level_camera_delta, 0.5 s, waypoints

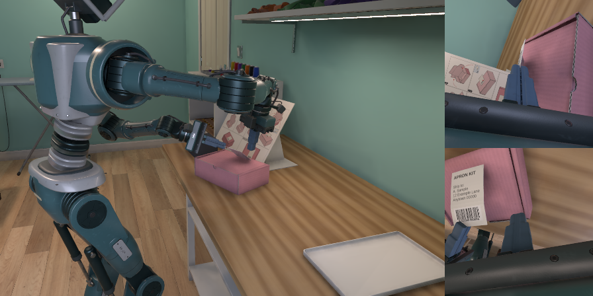R 101 364 1139, -15 98 14, 66 21 -72, 0. L 3 387 1221, 95 32 0, -31 91 -28, 0. Base. Camera 530, 0 31 95, 100 -1 0

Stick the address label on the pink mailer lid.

R496509531500500500501 L499518499500500500499 B500500500
